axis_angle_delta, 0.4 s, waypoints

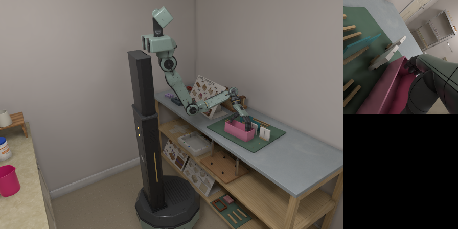R 539 -249 82, -29 -6 -95, 22 -98 -1, 115, tips 19 -28 138, 27 140 139, 5 141 140, -16 142 136. Base. Camera -575 -1562 1080, 35 81 -47, 91 -42 -5

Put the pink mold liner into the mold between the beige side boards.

position: 0.0 0.0 -1.5; rotation: -0.20 -0.96 0.20 0.2; thumb: 0.0 0.0 0.0; index: 0.0 0.0 0.0; middle: 0.0 0.0 0.1; ring: 0.0 0.0 0.0
base: 0.0 0.0 0.0
